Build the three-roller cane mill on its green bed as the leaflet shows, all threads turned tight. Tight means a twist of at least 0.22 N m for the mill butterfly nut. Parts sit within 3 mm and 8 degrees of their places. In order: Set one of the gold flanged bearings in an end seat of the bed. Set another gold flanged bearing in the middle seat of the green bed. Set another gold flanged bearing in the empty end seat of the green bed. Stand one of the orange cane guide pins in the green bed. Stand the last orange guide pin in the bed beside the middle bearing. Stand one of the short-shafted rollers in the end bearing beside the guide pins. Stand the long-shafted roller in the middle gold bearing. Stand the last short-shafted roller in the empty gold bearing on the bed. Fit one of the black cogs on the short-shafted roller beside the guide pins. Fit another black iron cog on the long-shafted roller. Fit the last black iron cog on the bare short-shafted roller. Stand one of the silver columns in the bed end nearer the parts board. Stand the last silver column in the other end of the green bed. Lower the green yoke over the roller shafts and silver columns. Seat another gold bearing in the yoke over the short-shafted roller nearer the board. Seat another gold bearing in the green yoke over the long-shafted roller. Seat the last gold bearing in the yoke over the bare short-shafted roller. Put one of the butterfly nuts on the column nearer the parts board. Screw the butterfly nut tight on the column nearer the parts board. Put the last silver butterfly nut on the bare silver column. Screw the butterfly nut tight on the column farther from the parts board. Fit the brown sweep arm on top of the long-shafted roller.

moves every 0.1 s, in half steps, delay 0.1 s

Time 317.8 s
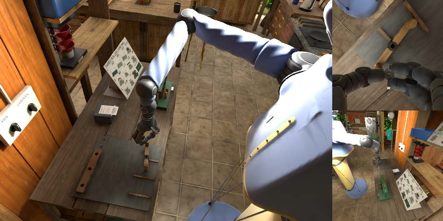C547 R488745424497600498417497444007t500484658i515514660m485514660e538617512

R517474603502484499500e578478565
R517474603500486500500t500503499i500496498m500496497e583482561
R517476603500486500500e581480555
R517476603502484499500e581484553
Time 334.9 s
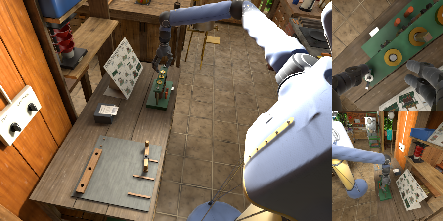C547 R508731572500600500419500441071t500452675i515546677m485546676e610611550

R495496489
R493496490t500503499
R491496491
R493496493
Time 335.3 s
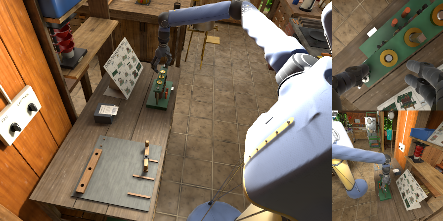C547 R506732570500600500419500441070t500453675i515546677m485546676e608611549

R493496493
R491496494t500502500
R489496495
R489496495
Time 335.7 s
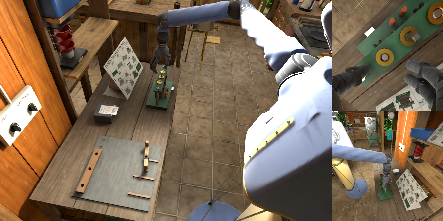C547 R504732570500600500419500441069t500454675i515546677m485546676e606611549

R490496497500500500500
Rt500501500
hold
hold
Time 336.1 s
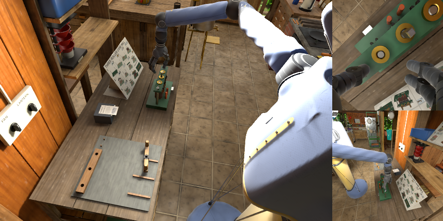C547 R502732570500600500419500441069t500454675i515546677m485546676e604611549

R499496498
R494496499t500500501
R493496500
R493496500
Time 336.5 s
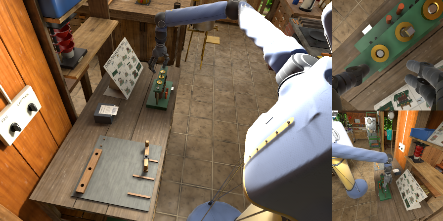C547 R502731570500600500419500441070t500454675i515546677m485546676e604611548

R491496501t500500499
R492496503t500500499
R494496502
R495496503
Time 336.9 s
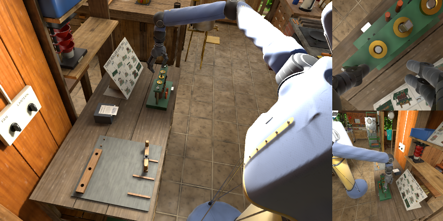C547 R500731571500600500419500441070t500454675i515546677m485546676e601611548

R495496506t500499500
R496498505
R497498507e482500496
R499496508
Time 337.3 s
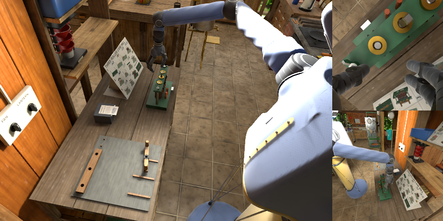C547 R498732573500600500419500441069t500454675i515546677m485546676e599611547

R499496508
R500498507t500498501
R500496507
R502496506t500497501
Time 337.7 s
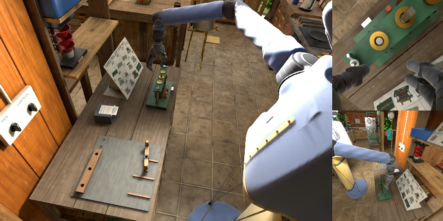C547 R498732575500600500419500441069t500454675i515546677m485546676e598611547

R503496508
R504496509t500496500
R506496508
R507498507
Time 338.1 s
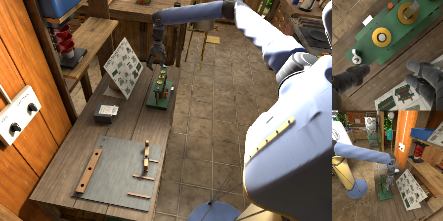C547 R498731577500600500419500441068t500455675i515546677m485546676e598611547

R506498505t500494500
hold
hold
Rt500493500
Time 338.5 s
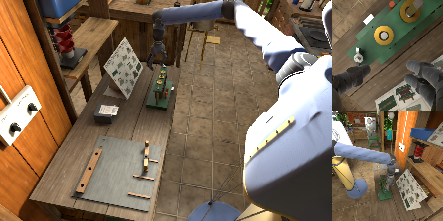C547 R498731578500600500419500441068t500456675i515546677m485546676e598611547

Rt500492501
hold
hold
R507496500
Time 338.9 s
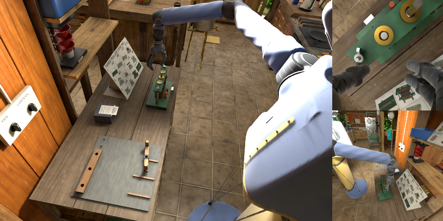C547 R498731578500600500419500441069t500455675i515546677m485546676e598611547

R508498501t500492500
R510498503
R511498505
R512498506
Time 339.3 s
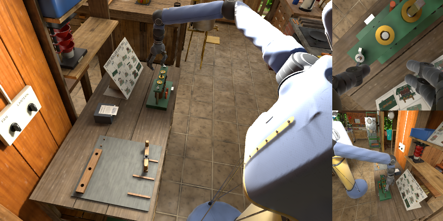C547 R498731578500600500419500441068t500455675i515546677m485546676e598611547

R515498507t500490501
R516498506
R516498506t500489501
R519498506t500488501
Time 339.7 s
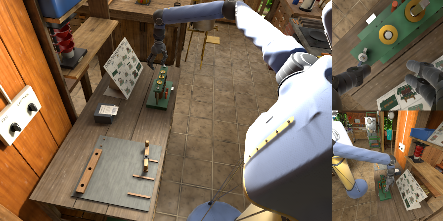C547 R499731579500600500420500441066t500457674i515546677m485546676e600611547

R521498505t500486501
R522498504
R522498504t500483501
R524500503t500482501
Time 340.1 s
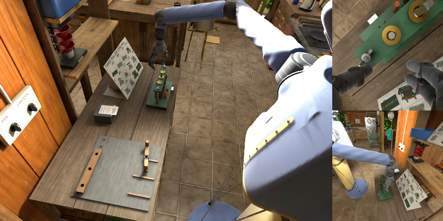C547 R501731580499600500420499440063t500460674i515546677m485546676e601611548

R526500502t500480502
R526500499t500478502
R528500498t500477502
R529500496t500475501
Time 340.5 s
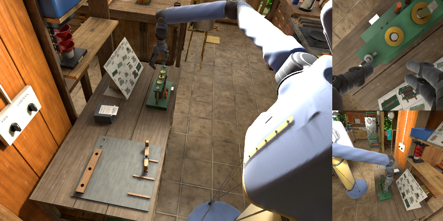C547 R502731580499600500420499440062t500461674i515546677m485546676e603611548

R533500494t500474501
R502494496500500500500t500473501
Rt500471501
Rt500476500
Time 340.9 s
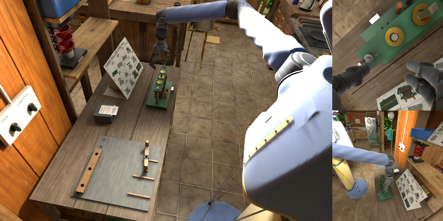C547 R501730580498600501422499438076t500447675i515546677m485546676e604611549

Rt500485499
Rt500504500
Rt500517500
Rt500518500
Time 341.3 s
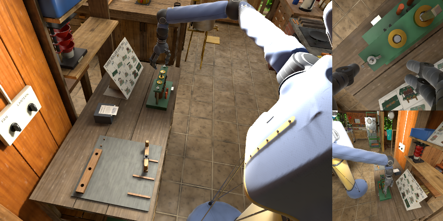C547 R503731580499600500421499439086t500437675i515546677m485546676e604611549

Rt500514500
Rt500515500
Rt500516500
Rt500517499
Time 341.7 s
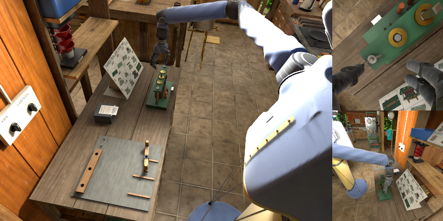C547 R503731581499600501421500439079t500444675i515546677m485546676e604611548

Rt500517499
Rt500518498
R496492488t500518498
R501482487t500514498
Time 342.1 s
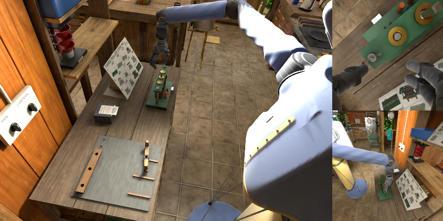C547 R502730581499600501421500439067t500456675i515546677m485546676e603611548

R504460488498504501500t500501500
R503438476498506501500t500492501
R499432454500508500500t500490501
R493448421500510500500t500493501e502478499
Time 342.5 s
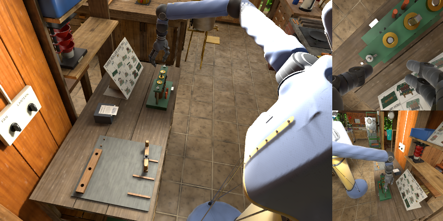C547 R502719575498600500419499442067t500457675i515546677m485546676e607607549

R490470396500512500500e492470496
R490490385499512498500e487478495
R490504385499510498500t500504493i500494491m500494491e482498496
R491512387497510500500t500509488i500488483m500488483e483508497
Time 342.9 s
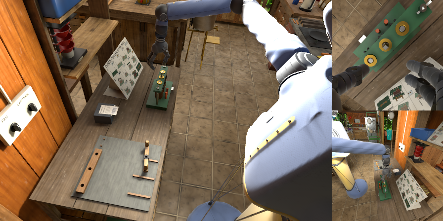C547 R500717552498600502414499449066t500455674i515543675m485543674e606603548

R492514388497510500500t500511485i500489486m500489486e478510496
R492516388497510500500t500510493i500501501m500500501e475510496
R492516385497512500500t500496503i500504502m500503502e468510493
R491516387497512500500t500497502i500497497m500497497e461510491
